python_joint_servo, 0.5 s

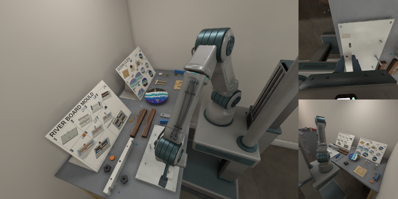R joints -53 27 19 108 -15 63 166, 236 384 103, -1 -28 -96, 100 8 -3, 22. Torso joints 519. Base. Camera 181 643 704, 35 -66 -66, -92 -39 -9
arm.servo_j([-0.924, 0.480, 0.339, 1.877, -0.267, 1.101, 2.894])
arm.gripper.move(0.022)
torso.move(0.519)
base.move(0.000, 0.000, 0.000)

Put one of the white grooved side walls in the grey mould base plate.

arm.servo_j([-0.931, 0.501, 0.332, 1.886, -0.276, 1.077, 2.904])
arm.gripper.move(0.000)
